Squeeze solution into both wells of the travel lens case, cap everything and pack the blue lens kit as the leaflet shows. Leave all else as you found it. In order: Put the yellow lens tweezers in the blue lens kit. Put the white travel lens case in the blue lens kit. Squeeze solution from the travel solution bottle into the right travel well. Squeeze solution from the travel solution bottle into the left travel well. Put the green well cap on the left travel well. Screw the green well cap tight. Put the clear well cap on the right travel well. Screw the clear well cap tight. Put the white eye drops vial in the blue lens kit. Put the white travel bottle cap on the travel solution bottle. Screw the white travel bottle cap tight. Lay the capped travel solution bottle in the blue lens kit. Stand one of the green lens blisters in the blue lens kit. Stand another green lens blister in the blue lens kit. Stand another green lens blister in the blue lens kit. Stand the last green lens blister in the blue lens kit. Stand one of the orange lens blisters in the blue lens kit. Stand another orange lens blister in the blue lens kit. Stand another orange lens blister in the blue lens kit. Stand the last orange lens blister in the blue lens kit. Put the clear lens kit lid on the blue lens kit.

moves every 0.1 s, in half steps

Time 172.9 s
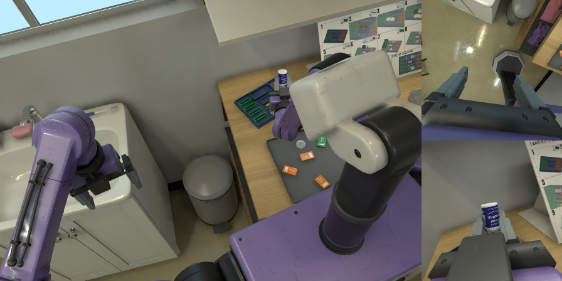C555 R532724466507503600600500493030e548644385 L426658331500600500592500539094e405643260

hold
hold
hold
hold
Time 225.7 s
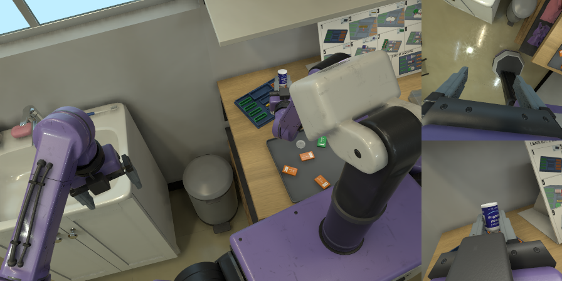C555 R532724466507503600600500493030e548644385 L426658331500600500592500539094e405643260

hold
hold
hold
hold
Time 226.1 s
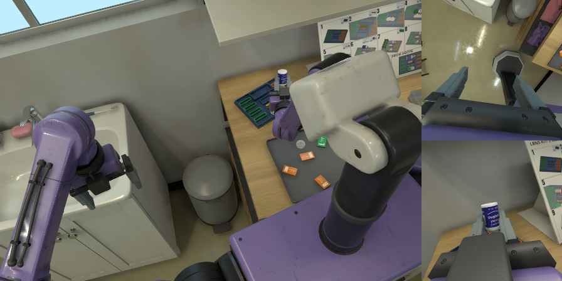C555 R532724466507503600600500493030e548644385 L426658331500600500592500539094e405643260

hold
hold
hold
hold
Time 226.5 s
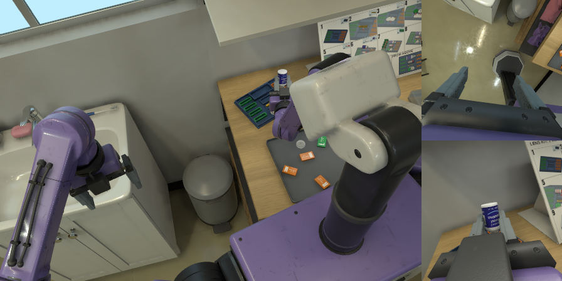C555 R532724466507503600600500493030e548644385 L426658331500600500592500539094e405643260

hold
hold
hold
hold
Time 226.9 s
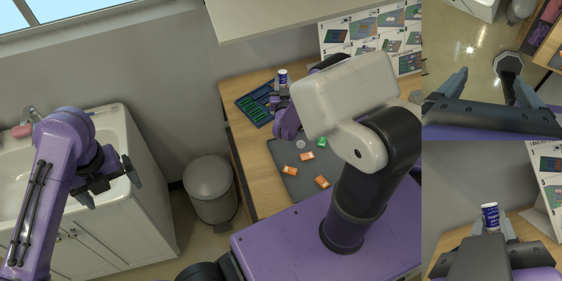C555 R532724466507503600600500493030e548644385 L426658331500600500592500539094e405643260

hold
hold
hold
hold
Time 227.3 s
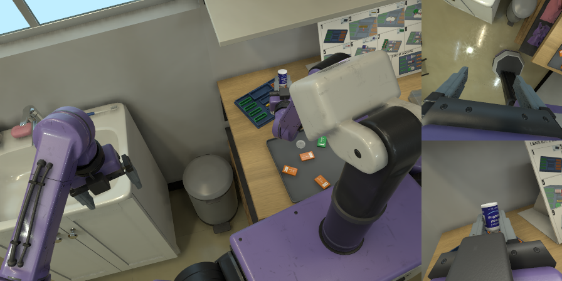C555 R532724466507503600600500493030e548644385 L426658331500600500592500539094e405643260

hold
hold
hold
hold
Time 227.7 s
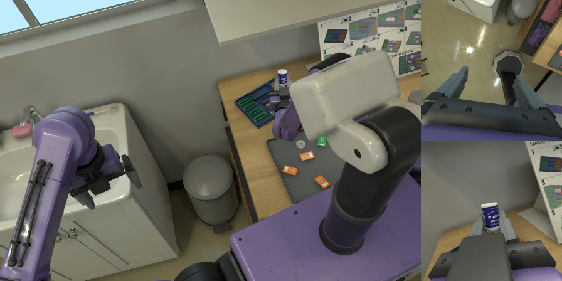C555 R532724466507503600600500493030e548644385 L426658331500600500592500539094e405643260

hold
hold
hold
hold
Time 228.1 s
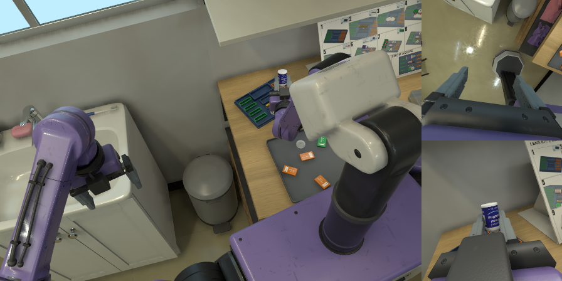C555 R532724466507503600600500493030e548644385 L426658331500600500592500539094e405643260

hold
hold
hold
hold
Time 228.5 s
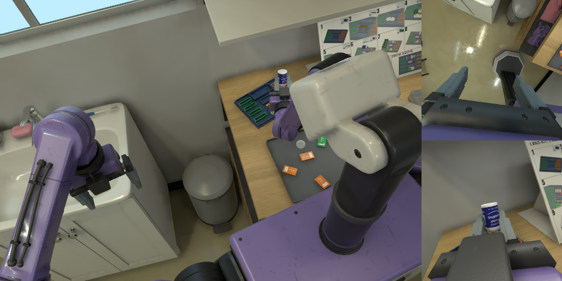C555 R532724466507503600600500493030e548644385 L426658331500600500592500539094e405643260

hold
hold
hold
hold
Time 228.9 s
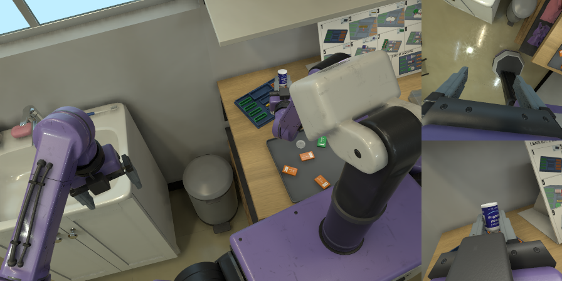C555 R532724466507503600600500493030e548644385 L426658331500600500592500539094e405643260

hold
hold
hold
hold
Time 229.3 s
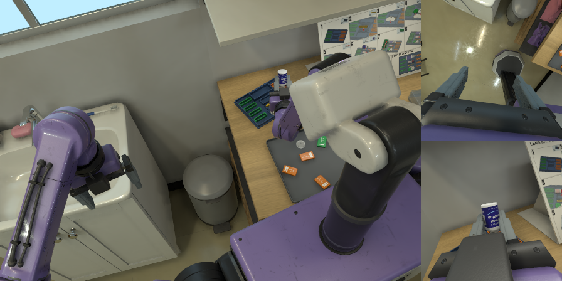C555 R532724466507503600600500493030e548644385 L426658331500600500592500539094e405643260

hold
hold
hold
hold
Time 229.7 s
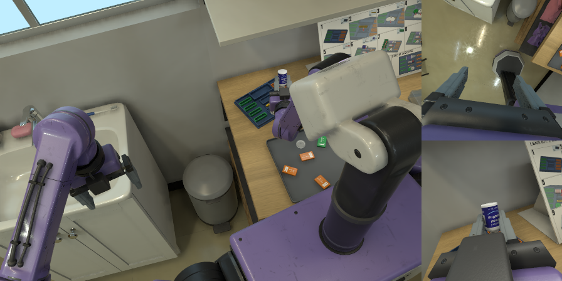C555 R532724466507503600600500493030e548644385 L426658331500600500592500539094e405643260

hold
hold
hold
hold
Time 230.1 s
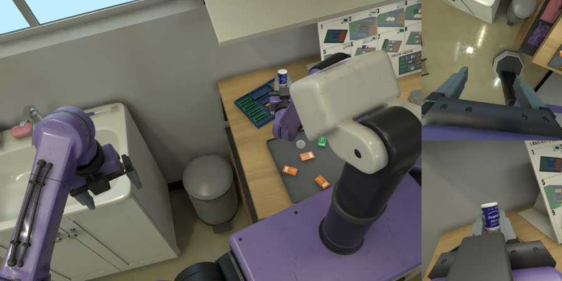C555 R532724466507503600600500493030e548644385 L426658331500600500592500539094e405643260

hold
hold
hold
hold
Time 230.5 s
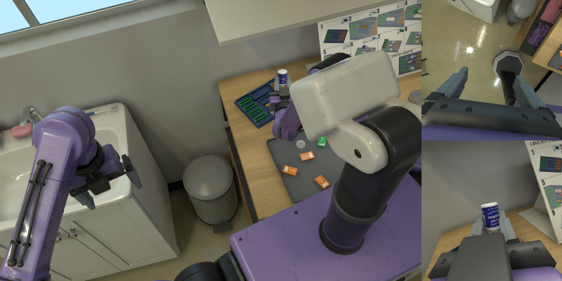C555 R532724466507503600600500493030e548644385 L426658331500600500592500539094e405643260

hold
hold
hold
hold
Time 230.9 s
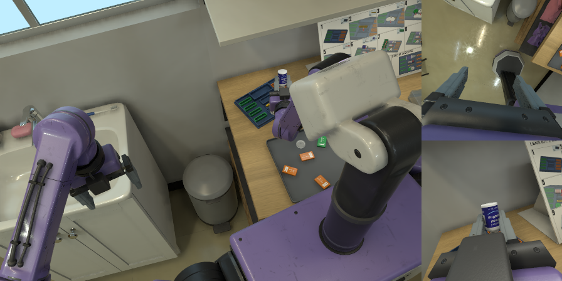C555 R532724466507503600600500493030e548644385 L426658331500600500592500539094e405643260

hold
hold
hold
hold
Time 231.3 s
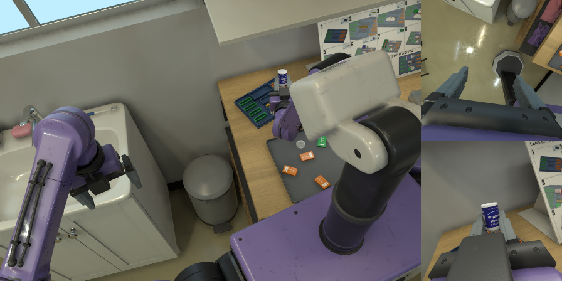C555 R532724466507503600600500493030e548644385 L426658331500600500592500539094e405643260

hold
hold
hold
hold
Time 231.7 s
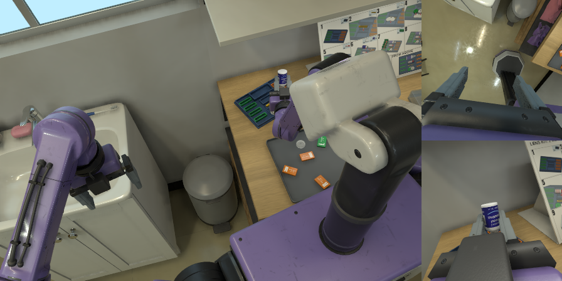C555 R532724466507503600600500493030e548644385 L426658331500600500592500539094e405643260

hold
hold
hold
hold
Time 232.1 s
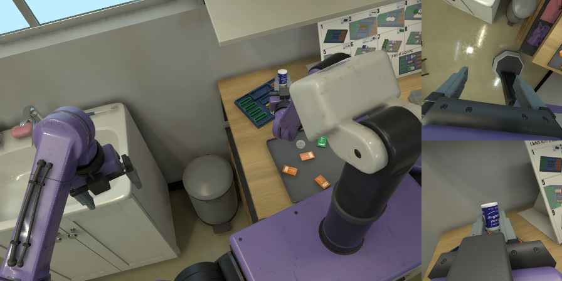C555 R532724466507503600600500493030e548644385 L426658331500600500592500539094e405643260

hold
hold
hold
hold
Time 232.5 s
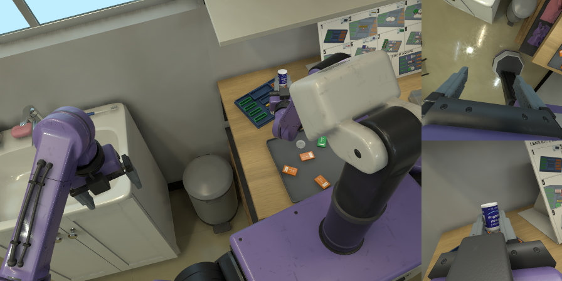C555 R532724466507503600600500493030e548644385 L426658331500600500592500539094e405643260

hold
hold
hold
hold
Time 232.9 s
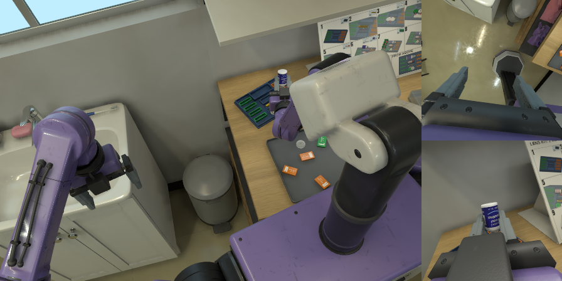C555 R532724466507503600600500493030e548644385 L426658331500600500592500539094e405643260

hold
hold
hold
hold
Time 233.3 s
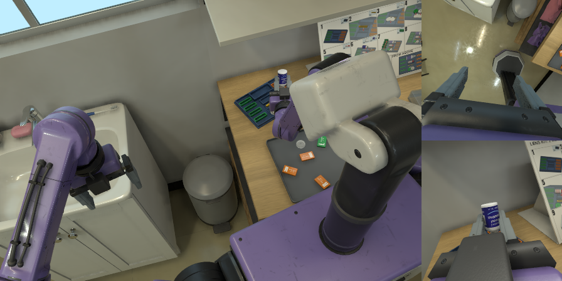C555 R532724466507503600600500493030e548644385 L426658331500600500592500539094e405643260

hold
hold
hold
hold
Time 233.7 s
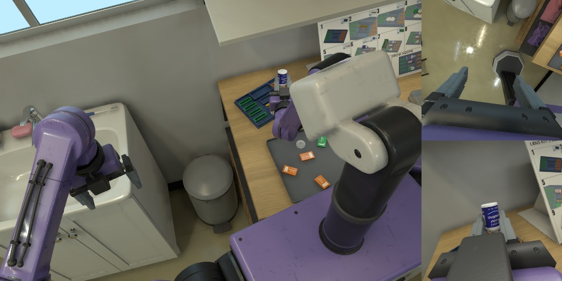C555 R532724466507503600600500493030e548644385 L426658331500600500592500539094e405643260

hold
hold
hold
hold
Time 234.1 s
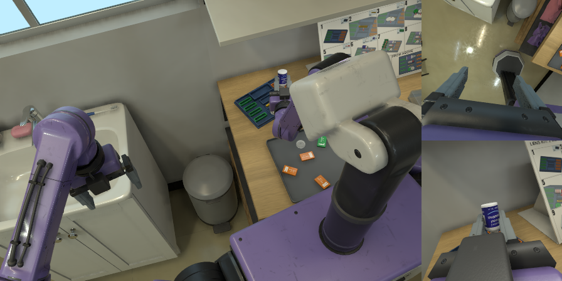C555 R532724466507503600600500493030e548644385 L426658331500600500592500539094e405643260

hold
hold
hold
hold
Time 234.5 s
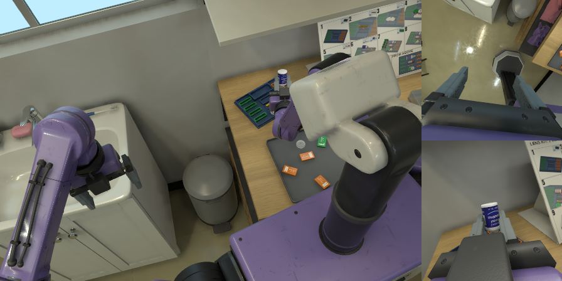C555 R532724466507503600600500493030e548644385 L426658331500600500592500539094e405643260

hold
hold
hold
hold
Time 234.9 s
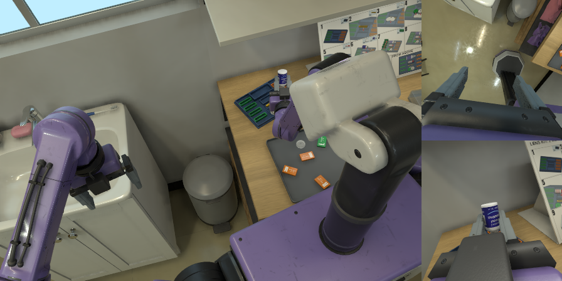C555 R532724466507503600600500493030e548644385 L426658331500600500592500539094e405643260

hold
hold
hold
hold
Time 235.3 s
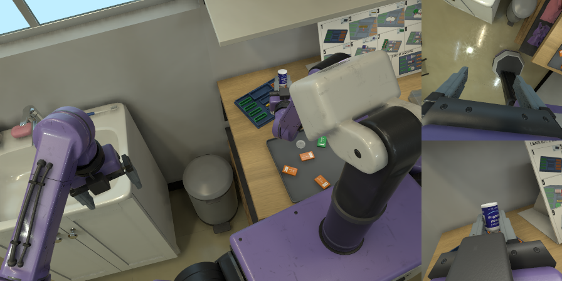C555 R532724466507503600600500493030e548644385 L426658331500600500592500539094e405643260

hold
hold
hold
hold
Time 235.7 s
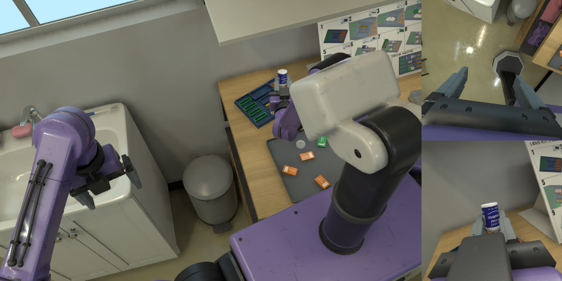C555 R532724466507503600600500493030e548644385 L426658331500600500592500539094e405643260

hold
hold
hold
hold
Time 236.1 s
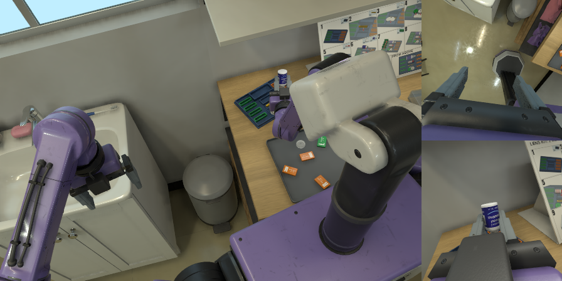C555 R532724466507503600600500493030e548644385 L426658331500600500592500539094e405643260

hold
hold
hold
hold
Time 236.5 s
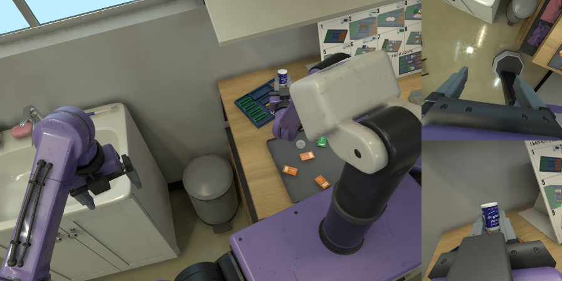C555 R532724466507503600600500493030e548644385 L426658331500600500592500539094e405643260

hold
hold
hold
hold
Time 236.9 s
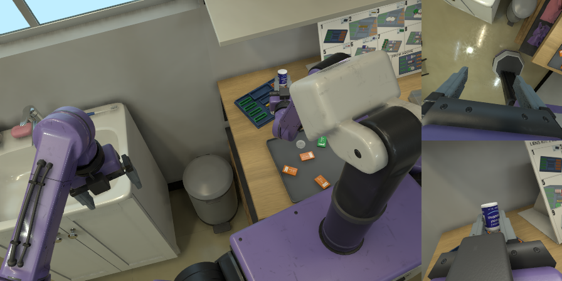C555 R532724466507503600600500493030e548644385 L426658331500600500592500539094e405643260

hold
hold
hold
hold
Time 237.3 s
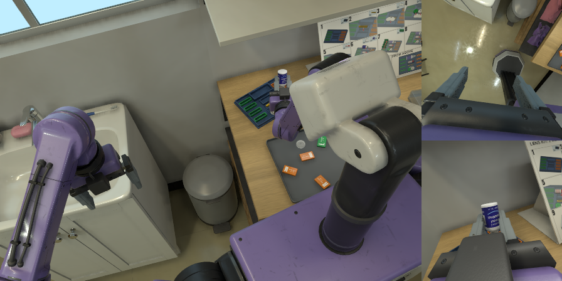C555 R532724466507503600600500493030e548644385 L426658331500600500592500539094e405643260

hold
hold
hold
hold
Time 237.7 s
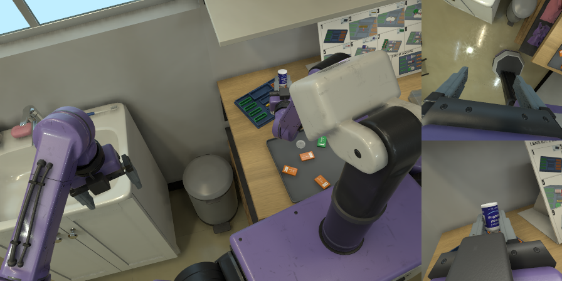C555 R532724466507503600600500493030e548644385 L426658331500600500592500539094e405643260

hold
hold
hold
hold
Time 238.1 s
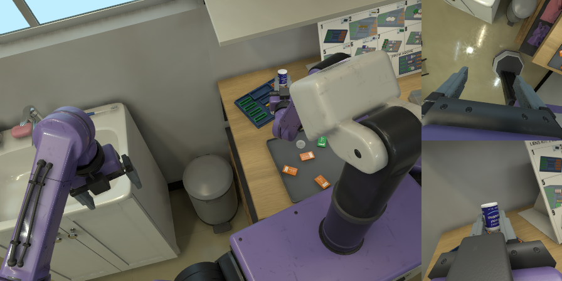C555 R532724466507503600600500493030e548644385 L426658331500600500592500539094e405643260

hold
hold
hold
hold
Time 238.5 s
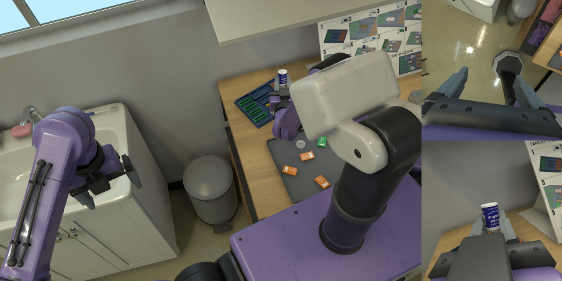C555 R532724466507503600600500493030e548644385 L426658331500600500592500539094e405643260

hold
hold
hold
hold
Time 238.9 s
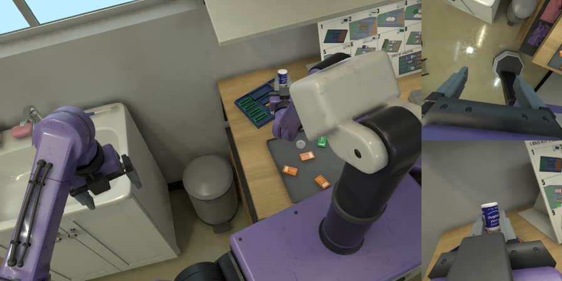C555 R532724466507503600600500493030e548644385 L426658331500600500592500539094e405643260

hold
hold
hold
hold
